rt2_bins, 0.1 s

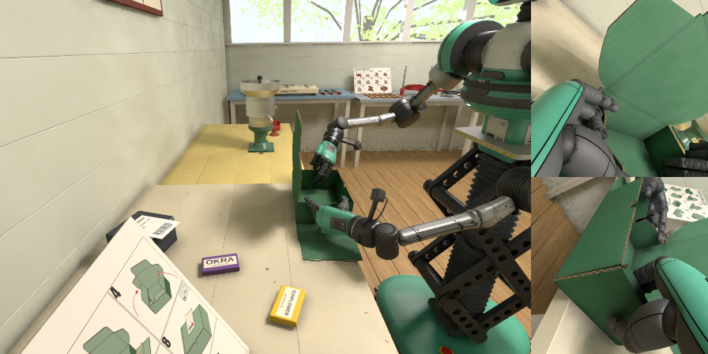R 524 -115 41, 50 9 -86, 5 99 13, 5, tips 15 41 123, 24 61 125, 6 61 127, -10 41 50, -22 41 51. L 538 108 76, -3 -100 -6, -100 3 2, 60, tips 16 5 124, 16 -97 126, 6 -43 74, -10 -40 67, -22 -39 60. Base. Camera 704 855 470, 0 -92 -40, -100 1 -1

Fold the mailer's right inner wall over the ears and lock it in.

0 128 128 127 128 128 128 255 128 127 129 128 128 128 128 128 128 128 128 128 128 128 128 128 128 128 128 128 128 94 128 128 128 128 128 128 128 128 128 128 128 128 128 128 128 128 128 128
